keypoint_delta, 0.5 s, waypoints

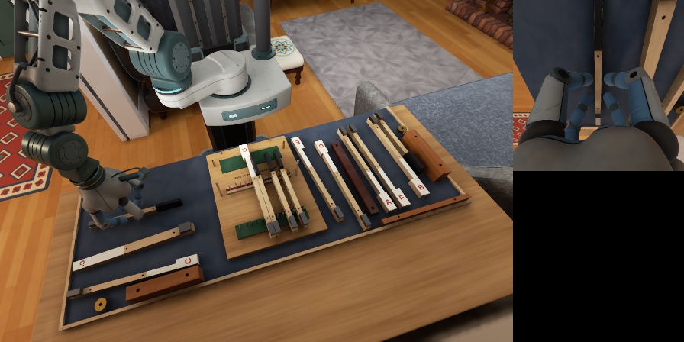R -373 573 271, 0 100 0, -48 0 -87, 34, tips 0 -26 157, 27 0 157, 0 26 157, -26 0 157. Base. Camera 621, -5 83 56, 100 6 0

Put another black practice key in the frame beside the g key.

R499518500495500488507501511t500507500i492500500m500492500r508500500
